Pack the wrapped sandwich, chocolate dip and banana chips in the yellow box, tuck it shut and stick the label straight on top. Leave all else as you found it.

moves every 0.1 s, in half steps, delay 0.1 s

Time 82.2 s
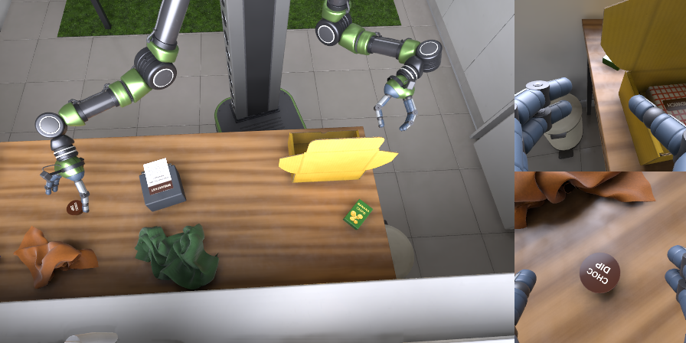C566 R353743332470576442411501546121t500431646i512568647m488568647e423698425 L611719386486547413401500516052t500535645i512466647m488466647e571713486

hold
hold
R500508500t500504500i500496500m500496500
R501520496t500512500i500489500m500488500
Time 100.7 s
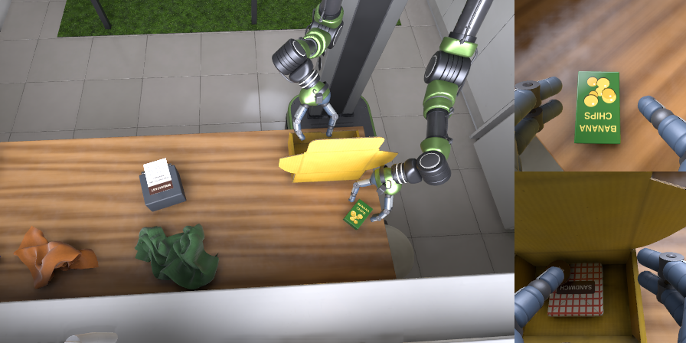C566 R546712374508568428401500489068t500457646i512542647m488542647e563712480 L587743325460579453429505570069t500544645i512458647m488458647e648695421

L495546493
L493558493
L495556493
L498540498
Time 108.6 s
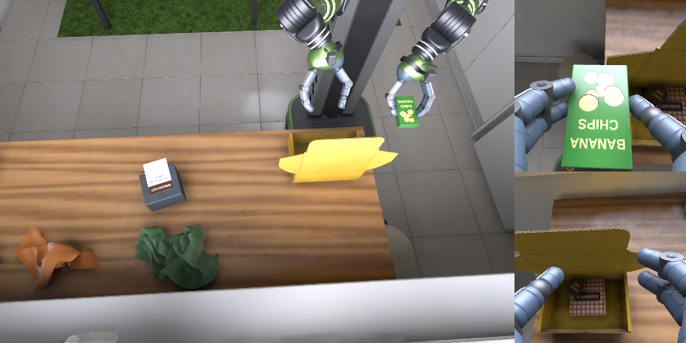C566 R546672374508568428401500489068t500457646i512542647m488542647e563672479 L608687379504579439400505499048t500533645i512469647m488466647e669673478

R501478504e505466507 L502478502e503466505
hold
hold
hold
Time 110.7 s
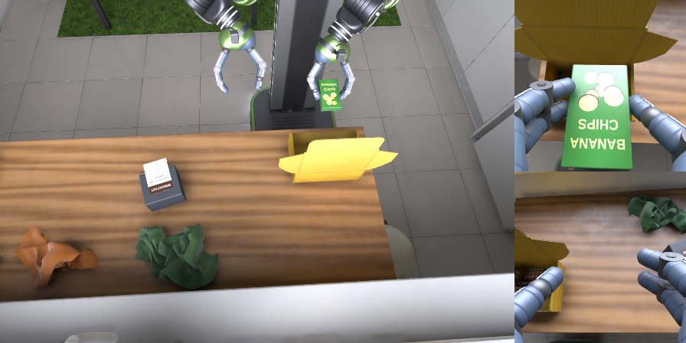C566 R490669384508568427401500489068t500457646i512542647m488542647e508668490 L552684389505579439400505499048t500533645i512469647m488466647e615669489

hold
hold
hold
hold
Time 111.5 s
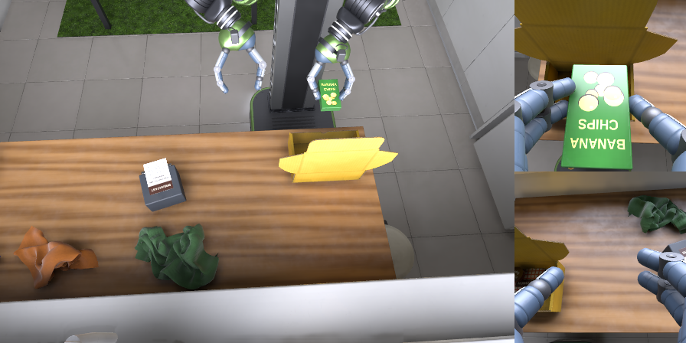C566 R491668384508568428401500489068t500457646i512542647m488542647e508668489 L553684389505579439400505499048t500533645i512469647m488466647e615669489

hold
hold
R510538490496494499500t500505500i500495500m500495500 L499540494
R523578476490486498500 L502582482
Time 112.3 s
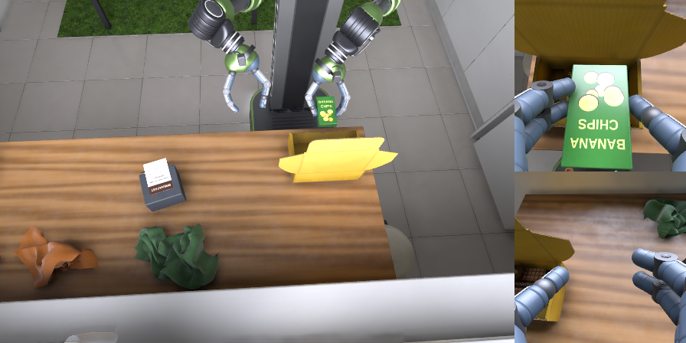C566 R498688377519562424403501477055t500464646i512536647m488536647e508668491 L553705384505579439400505499048t500533645i512469647m488466647e615669489

R547626499484478497500t500503500i500497500m500498500 L503634472
R547616507486480497500t500501500i500499499m500499500 L503628472
R539590510490484498500 L502618478
R529562510492488498500t500499500 L502604480
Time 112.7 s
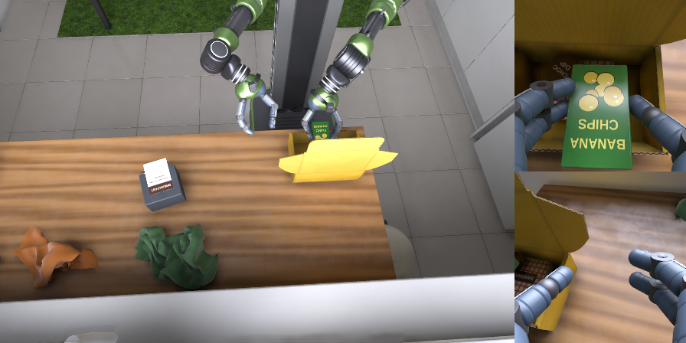C566 R507711376530555422407500464051t500466645i512533646m488534647e507668491 L554729378505579439400505499048t500533645i512469647m488466647e612669484

R515532507 L502586488
L502566492
R502500502 L500542498
R502498502i500500501 L500524500
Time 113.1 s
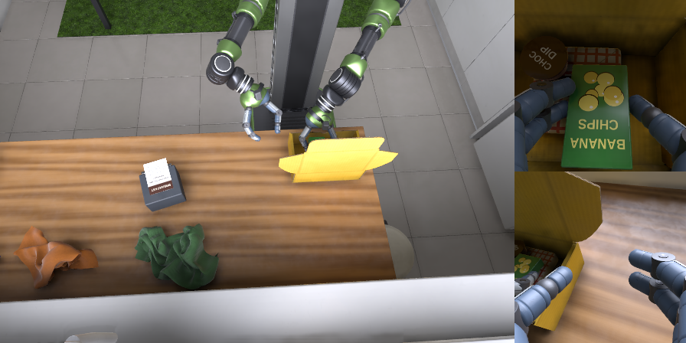C566 R509717377534553422408500460051t500465645i512534646m488534646e507668491 L554745375505579439400505499048t500533645i512469647m488466647e609669479

hold
hold
Li500501499
hold
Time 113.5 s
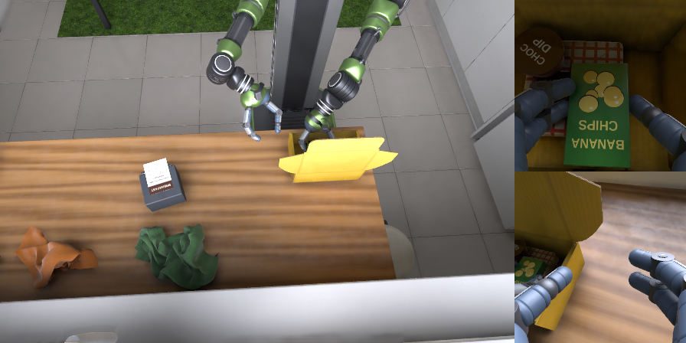C566 R510717377534553422408500460052t500465645i512534647m488534646e507668491 L554747375505579439400505499048t500533645i512469647m488466647e609669479

hold
Lt500497499m500505499
Lt500499500m500502500
Lt500501500i500499500m500499500
Lt500502500i500498500m500498500
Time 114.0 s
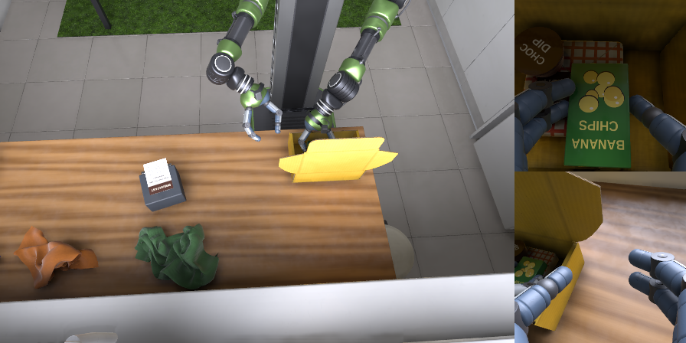C566 R509717377534553422408500460051t500465645i512534647m488534646e507668491 L554747375505579439400505499050t500534645i512469646m488465647e609669479

Lt500503500i500496500m500496500
Lt500504500i500495501m500496500
Lt500507500i500489501m500494500
hold
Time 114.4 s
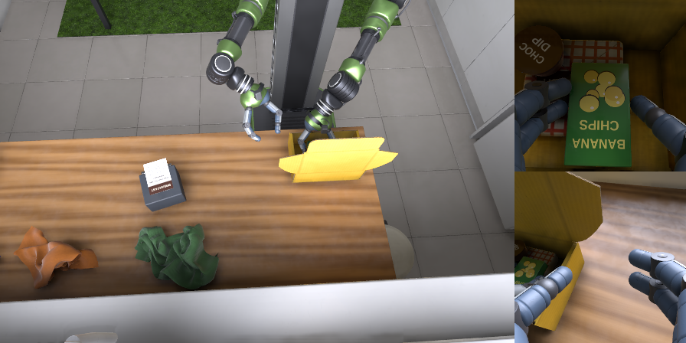C566 R509717377534553422408500460051t500465645i512534647m488534646e507668491 L554747375505579439400505499060t500539645i512463646m488461647e609669479

Lt500504500i500495500
hold
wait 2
R529484496494492519500t500497500i500503500m500503500 L507466505498502500500
R559468489488486540500 L517432507496504501500
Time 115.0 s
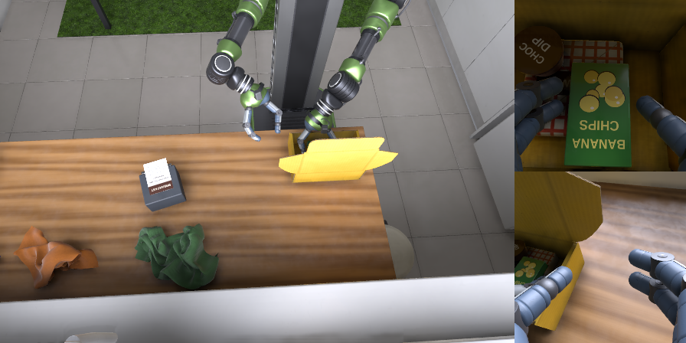C566 R510717377533553422408499460052t500465645i512534647m488534646e507668492 L554747375505579439400505499067t500542645i512458646m488458647e609669480

R585452484481480557500 L543414509491510504500
R593446484477480565500 L573418504485516505500
R596442480475478566500t500499500 L604430498478524506500
R598444481475478566500 L624438492474528509500
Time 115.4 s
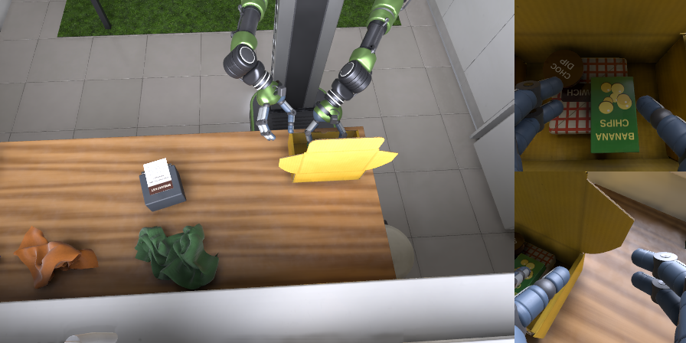C566 R524709374523554419420463452057t500463645i512537647m488536646e501667496 L563732376498575434400503506067t500543645i512458646m488458647e614669491

R596444478477476567500 L633442489469532510500
R596444478477476567500 L633442488469532510500
R596444478477478567500 L629444487470530508500
R594446480477478567500 L623450488472528509500
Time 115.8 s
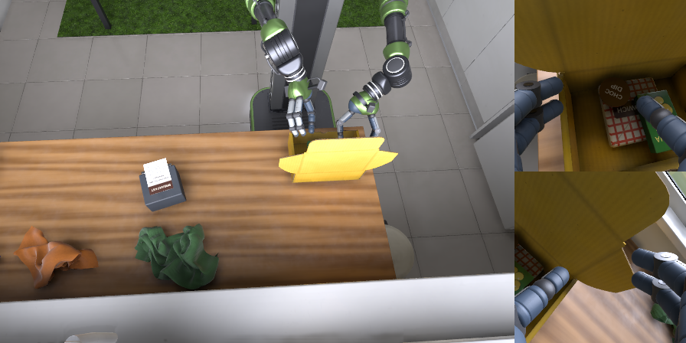C566 R541699369514550414451428451057t500462645i512537647m488536646e496668488 L586722374480562424403499525067t500543645i512458646m488458647e610668495

R592446477477478565500 L598460491476522506500
R585452472478480561500 L570472496485516503500
R571466463482484549500 L537486497492508500500
R550486455487490536500
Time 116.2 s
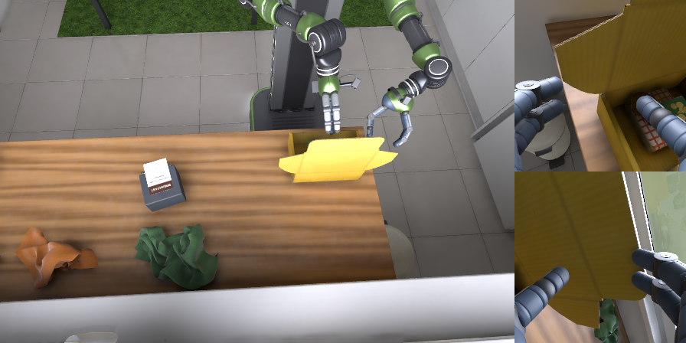C566 R557690364507541409489410459057t500462645i512537647m488536646e502669474 L602715372467550420407500538067t500543645i512458646m488458647e609669490

R527510458490494520500
R510530469490498508500 L498498502
R500540492480500500500
R496540511466500497500
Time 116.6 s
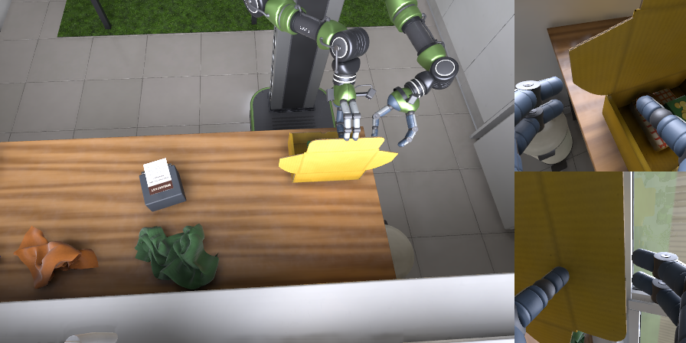C566 R563692357505535406502406465057t500462645i512537647m488536646e506669470 L603715372467550420408500538067t500543645i512458646m488458647e609669489

R494534529448500496500
R495528538436500495500
R495528544429500496500
R497534544431498497500
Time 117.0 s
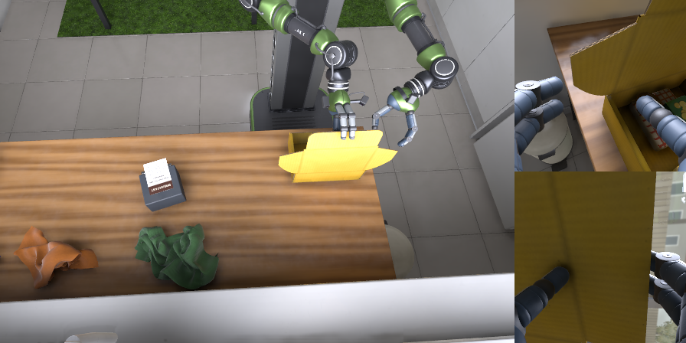C566 R562697361505503400500400497060t500462645i512539647m488539647e499669478 L603714372467550420408500538067t500543645i512458646m488458647e609669489

R497542544436498495500i500497499m500497500
R497550544442498497500t500501500i500498499m500498500
R498554542450498496500t500504500i500495500m500495500
R499556536458498496500t500508499i500491500m500491500
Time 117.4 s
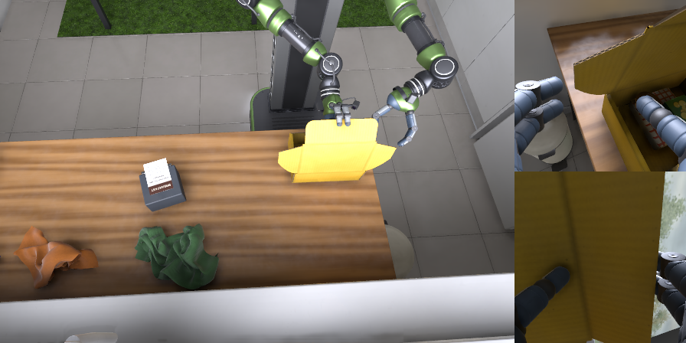C566 R561703369505465406499406535063t500463645i512543646m488543647e500669477 L603714372467550420408500538067t500543645i512458646m488458647e609669489

R498556530476498497500t500508498i500490499m500489499
R498554522498498500500t500495501i500495500m500495500
R496552511524500501500t500492501i500497500m500497500
R495548507542502502500
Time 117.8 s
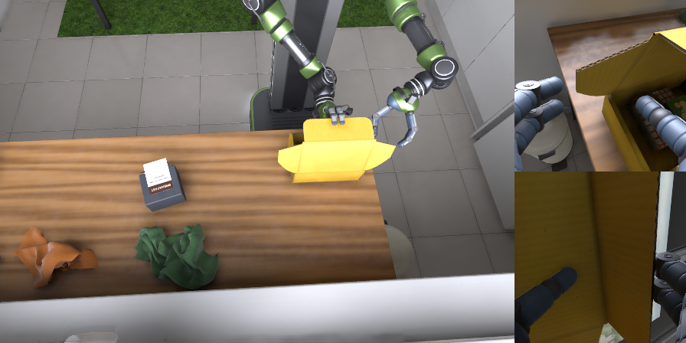C566 R562712374506455411497411545055t500467645i512539647m488539647e503669474 L603715372467550420408500538067t500543645i512458646m488458647e609669489

R496536511550502504500i500496500
R496522522549500501500i500495500m500495500
R494506542537500499500
R489494557525500495500m500494499
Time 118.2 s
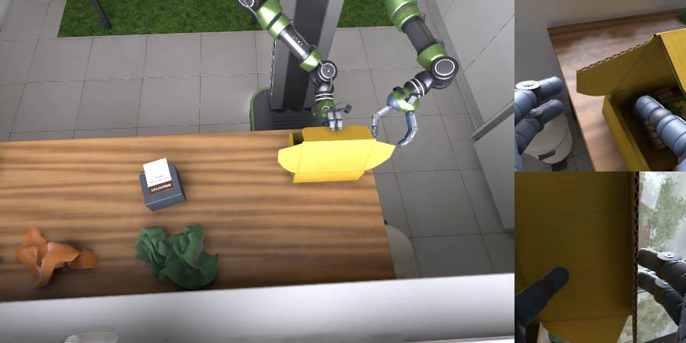C566 R561719376506482402499402518060t500462645i512539647m488539647e496669480 L603714372467550420408500538067t500543645i512458646m488458647e609669489

R477488555520500483500i500495499
R464488538522500472500m500495499
R451490511531500457500
R443490489537500448500i500501500m500501500
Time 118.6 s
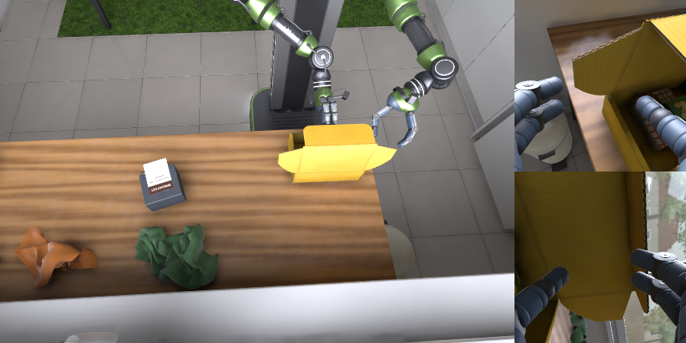C566 R557718384505496400487401503055t500462645i512534646m488534646e486667487 L603715372467550420408500538067t500543645i512458646m488458647e609669489

R441488478537498446500i500502500
R445488477532498449500m500503500
R449490478530500451500i500502500
R452490476530500451500
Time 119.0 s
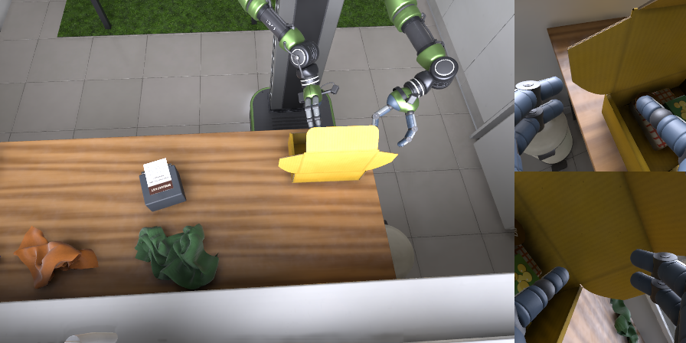C566 R547717381508517402457412481057t500462645i512536646m488536646e485665498 L603714372467550420408500538067t500543645i512458646m488458647e609669489

R450492476532500451500
R448492473535498448500
R445490471538498442500
R439488468539498438500
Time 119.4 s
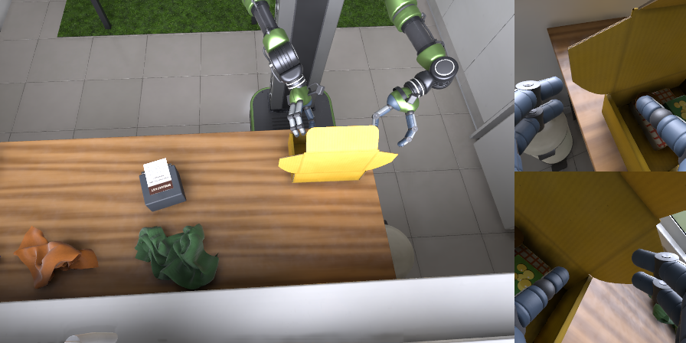C566 R537717376516534407433435465058t500462645i512537646m488537646e495666501 L603714372467550420408500538067t500543645i512458646m488458647e609669489

R435488467539498436500
R435490467539498438500
R439492470538500442500
R448492475532500453500
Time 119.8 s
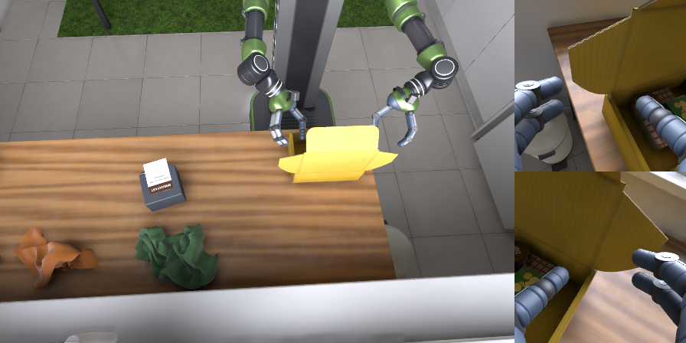C566 R527715370533547418415475453058t500462645i512537646m488537646e503668490 L603714372467550420408500538067t500543645i512458646m488458647e609669489

R462494484523500466500
R477496493514498480500
R490498498
R498498502503500496500
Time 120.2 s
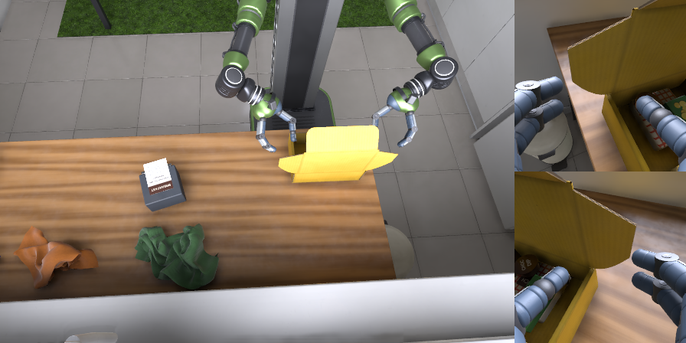C566 R520714367543550425413499450058t500462645i512537646m488537646e502669482 L603714372467550420408500538067t500543645i512458646m488458647e609669489

hold
hold
R502500478 L500500478t500498500i500502500m500502500
R503502454500502502500 L501500453i500501500m500501500
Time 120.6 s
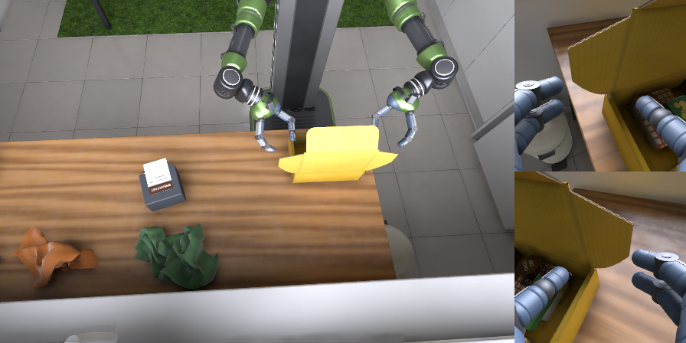C566 R520714367543550425413501451058t500462645i512537646m488537646e502669481 L603715372467550420408500538067t500543645i512458646m488458647e609669489

R507502436 L499500433500502500500t500494500i500504500m500504500
R511502435500504502500 L495502432t500499500i500501500m500501500
R520500449502506502500 L487500444502498500500t500496500i500504500m500504500
R531498469504512503500 L474498464504492501500t500499500i500502500m500502500
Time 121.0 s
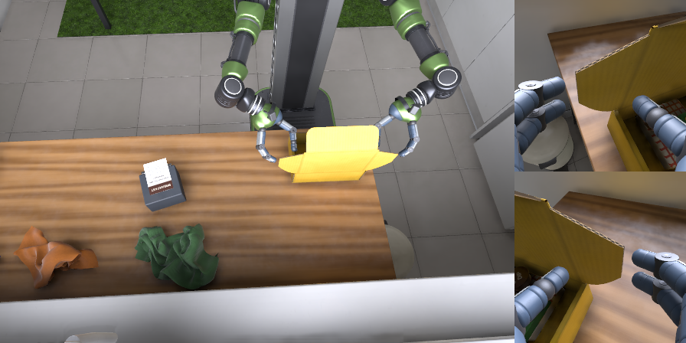C566 R522715356541550424412500452058t500462645i512537646m488537646e500669472 L602715360466550420408500539061t500539645i512461646m488461647e613669478

R536498495504524503500 L468498488504478499500t500496500i500503500m500503500
R534498513506536501500 L464496505507466497500t500501500i500501500m500501500
R528498524506550501500 L468498518509452498500t500501500
R523498527508558502500 L473498525508442500500
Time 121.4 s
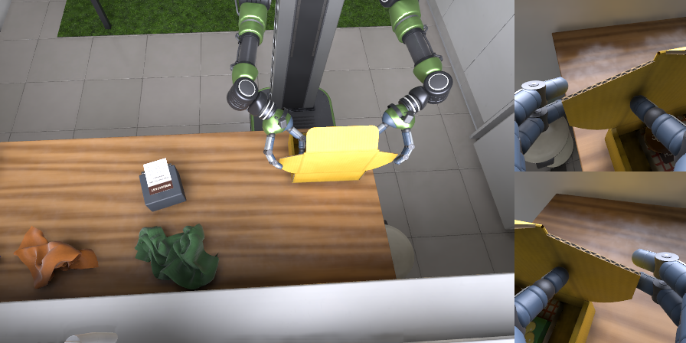C566 R527715354528554420406500467058t500462645i512537646m488538646e501669479 L597715357479554418403500525057t500537645i512463647m488462647e611669484

R525498529506558501500m500498500 L472500527506440499500
R529498530504554501500m500496501 L470498529504444499500m500504500
R533496531502538498500 L466496530502460500500m500506500
R533496531500522498500m500492500 L466496530500476502500t500497500i500502500m500503500
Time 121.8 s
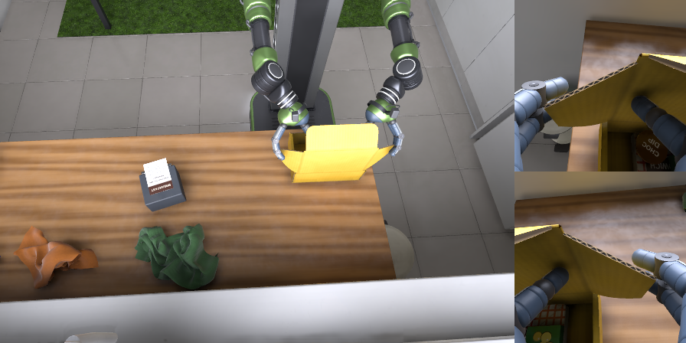C566 R531715359498557418400499501061t500462645i512537646m488543647e498668489 L593715362509558419401501490060t500538645i512463647m488458647e612668495

R526498525m500491500 L471498525500492502500t500494499i500505499m500505499
R518500520500500500500m500491499 L480498518500500500500t500501500i500499500m500505500
R510500512 Li500498501m500506500
Rm500494499 L495500505500502500500i500498501m500506500
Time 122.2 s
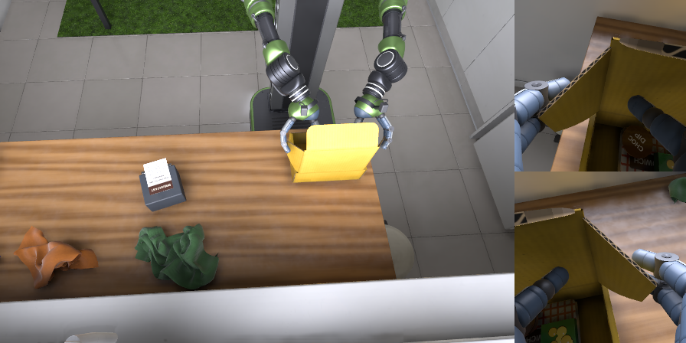C566 R535715363494557418400500507058t500462645i512537646m488537647e496668491 L589715366513558419401500484056t500536645i512465646m488460647e614668497

R502498502500498500500 Li500499500
Lm500506499
R500498502 L500498502
Lm500507500
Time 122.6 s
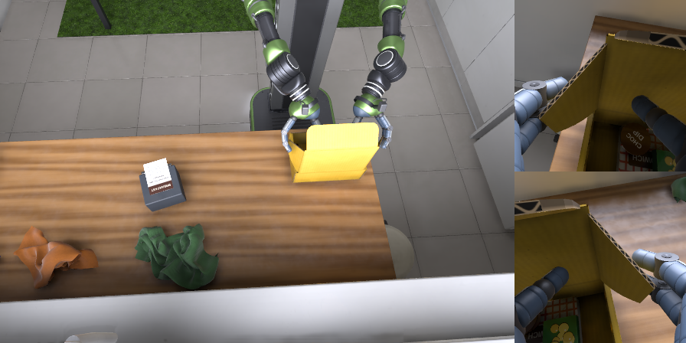C566 R535715363495557418400500506057t500462645i512537646m488536646e496668491 L588715366512558419401500485059t500538645i512463647m488461646e614668497

hold
R501500504t500507500i500493500m500499500 L499500506t500493500i500508500m500501500
R502502509500496500500t500512500i500488500 L498500510500504500500t500488500i500512500m500499500
R504502513500492500500t500512500i500488500m500500501 L497502514500508500500t500488500i500512500
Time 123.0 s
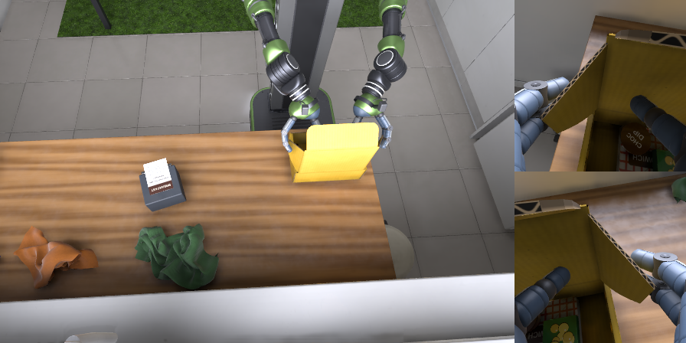C566 R535715363496558418400500505049t500468645i512531646m488537647e496668491 L588715366512558419401500485050t500532645i512469647m488461647e614668498

R501504516500488500500t500512500i500489500m500499500 L497502516500510500500t500488500i500512500
R502504519500488500500t500512500i500496501m500499500 L496504520500510500500t500488500i500500499
R502506519500488500500t500500499i500499500m500498500 L496504520500510500500t500500499i500502499m500502500
R503504517500488500500t500500498i500497498m500495499 L496506520500510500500t500501499i500505498m500504499
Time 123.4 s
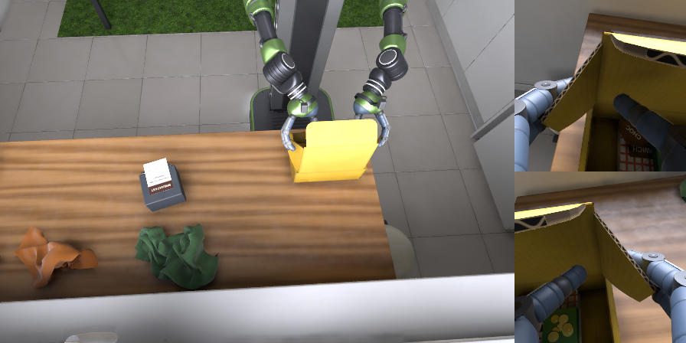C566 R536716366502557418400499498035t500480645i512527647m488538647e496667493 L588716369507558419400500492037t500520645i512471647m488460647e613668500

R503504515500488500500t500502498i500493498m500493499 L497504518500508500500t500499498i500509498m500507499
R503502515500490500500i500493498m500492499 L497504516500508500500t500495498i500510498m500507499
R502502511t500505499i500492498m500493499 L498502512t500495498i500510498m500507499
R502502509500496500500t500504499i500491498m500493499 L498502510500504500500t500496499i500510498
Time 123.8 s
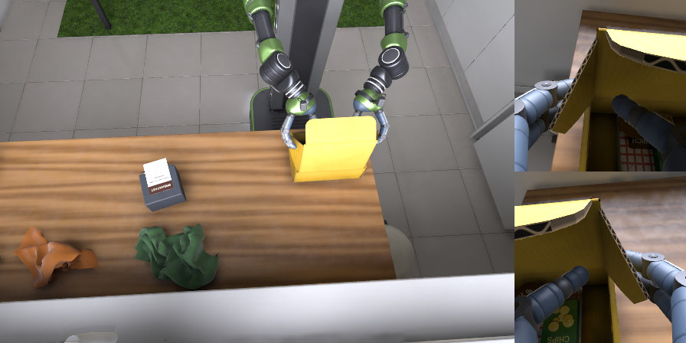C566 R536717368507557418400499492029t500482643i512525646m488532646e497667495 L587717371503558418400500496030t500518643i512474646m488466646e613667502

Rt500504499 Lt500497500m500505500
Ri500492499m500495500 Lt500497500i500509498
Rt500503500i500492499m500496500 Li500509498m500503500
Lt500497500i500509498m500503500
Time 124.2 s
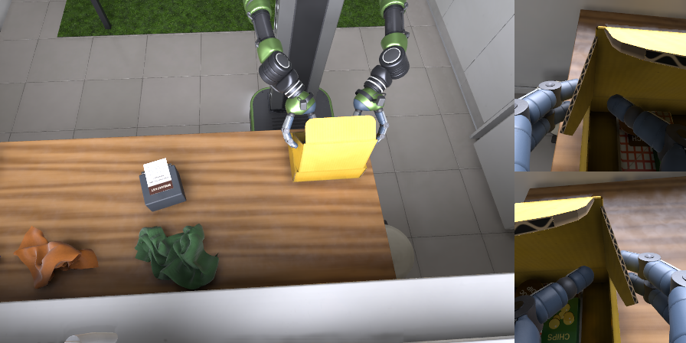C566 R536717369507557418400499491021t500486642i512522646m488527646e497667495 L587717372502557418400500497023t500514643i512477646m488471646e613667502

Rt500502500i500492498m500497499 Li500509498m500503500
Ri500493499m500498500 Li500508499m500502500
Rt500501500i500493499m500498500 Lt500499500i500508499
Rt500502500i500493499m500498500 Lt500499500i500508498m500501500
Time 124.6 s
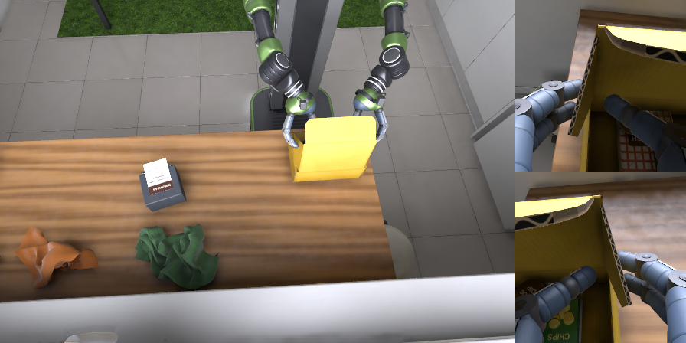C566 R536717369507557418400499491017t500488643i512520646m488525646e497667495 L587717372502557418400500497019t500512643i512479647m488473646e613667502

Rt500502500i500492498m500497499 Lt500497500i500509498m500503500
Rt500503500i500492498 Li500509498
Ri500492498m500497500 Li500509498m500503500
Rt500502500i500492498 Lt500498500i500509498m500503500
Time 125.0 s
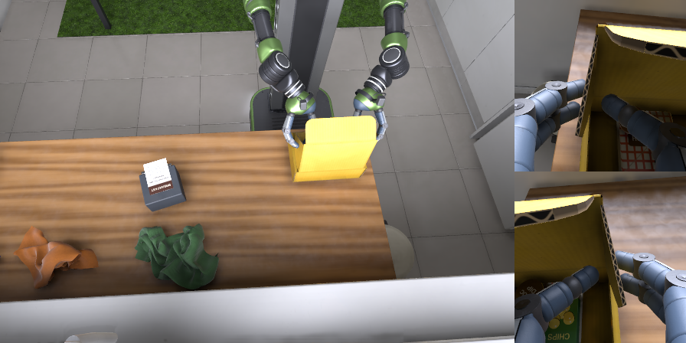C566 R536717369507557418400499491012t500491643i512518646m488522645e497667495 L587717372502557418400500497013t500509643i512482646m488476646e613667502

Rt500502500i500492498m500498500 Lt500498500i500509498
Ri500492498m500498500 Lt500497500i500509498m500502500
Rt500502500i500492498m500498500 Li500509498m500502500
Rm500498500 Lt500497500i500509498m500502500
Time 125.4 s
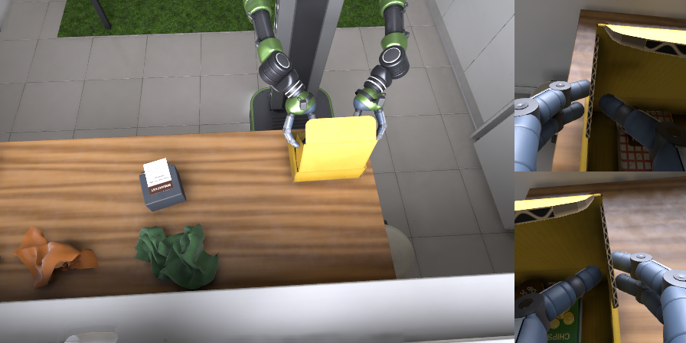C566 R536717369507557418400500491007t500493643i512515646m488520645e497667495 L587717372502557418400500497007t500507643i512485646m488479646e613667502

Rt500502499i500492498m500498499 Lt500498499m500503499
Ri500492498 Lt500498499i500509497
Rm500498500 Lt500498500m500502500
Rt500501500 Lt500498500
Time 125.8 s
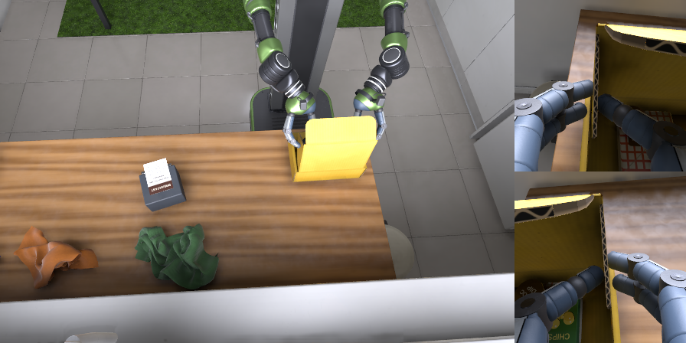C566 R536717369507557418400500491004t500495642i512513646m488518645e497667495 L587717372502557418400500497004t500505642i512487646m488481645e613667502

Lm500501500
Lt500498499i500509497
Rt500501500i500493498m500499500 Lm500502499
Lm500501500
hold
Rt500502500i500492498m500499500
Li500510497
hold
R500508510494498499500m500499500 L498508512494500501500m500501500
R500518520486498499500t500502499i500491497 L496516522486498499500t500498499
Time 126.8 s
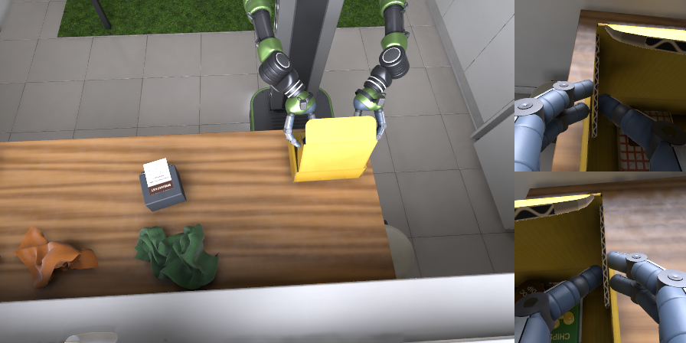C566 R537717369508557418400500491001t500496643i512513647m488515645e497667495 L587717372503557418400500497002t500504642i512487647m488483645e613667502

R500528533480500498500m500499500 L495526534480496500500
R501534537476502497500 L495532538478496500500
R499540536476504497500 L497538538478496498500
R497544534478504500500 L497542534478496498500
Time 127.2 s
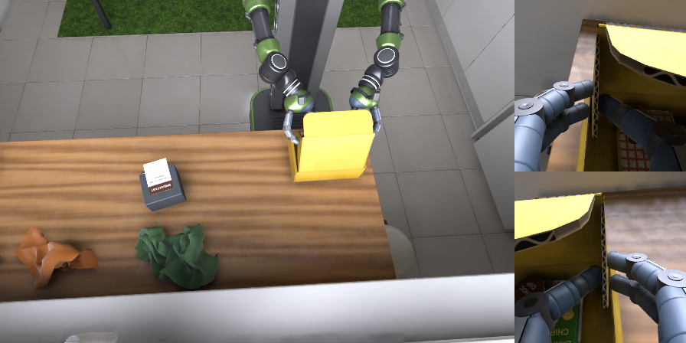C566 R536722374508545411400500491001t500496643i512513647m488515645e495666500 L586721378505545411400499494002t500504643i512487647m488484645e615666508

R499538526482504500500 L498538528482496498500
R498530520488502500500 L498530520486498497500t500497499
R500518510492500500500 L500518512492500498500
R499510504t500503499 L499510506496500499500
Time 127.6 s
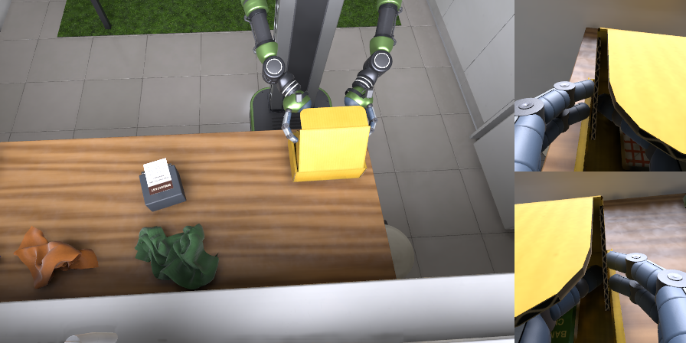C566 R536727378506536407400500493001t500496643i512512646m488514645e493665501 L586726382507536407400500493001t500504643i512488647m488484645e617665509

hold
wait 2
Li500508498
Lt500499500i500503499
Lt500501500i500499500
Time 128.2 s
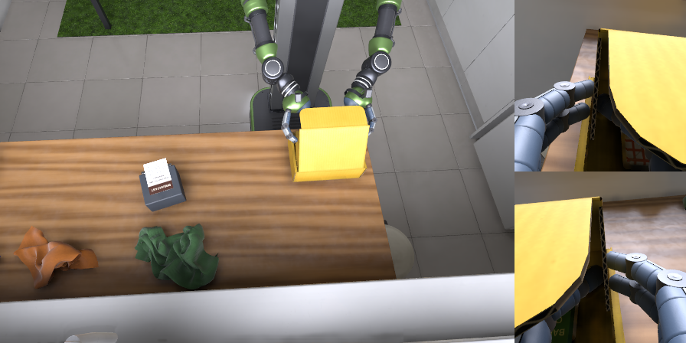C566 R536727378506535407400499493000t500496643i512512646m488514645e493665501 L587727382507536407400500492001t500504643i512488647m488484645e617665509

Lt500502500i500498500m500498500
R502502500 Lt500504500i500498499m500496500
Lt500505500i500497499m500495500
Ri500491497m500499500 Lt500516502i500491499m500488501
